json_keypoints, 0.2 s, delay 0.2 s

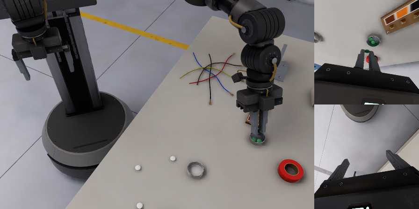R 457 -4 185, 0 0 -100, 0 100 0, 110. L 737 525 69, 42 -1 -91, 1 100 0, 14. Camera 1111 126 716, -63 18 -75, 28 96 -1
{"right": {"points": [456.7, -4.1, 305.1, 456.7, -69.2, 185.1, 456.7, 60.8, 185.0]}, "left": {"points": [685.7, 526.2, 177.4, 736.6, 542.4, 68.7, 736.4, 508.5, 68.8]}}

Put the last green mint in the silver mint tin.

{"right": {"points": [457.0, -4.6, 305.0, 457.0, -69.6, 185.0, 456.9, 60.4, 185.0]}, "left": {"points": [682.5, 547.9, 167.5, 733.1, 562.8, 58.7, 733.2, 532.7, 58.8]}}
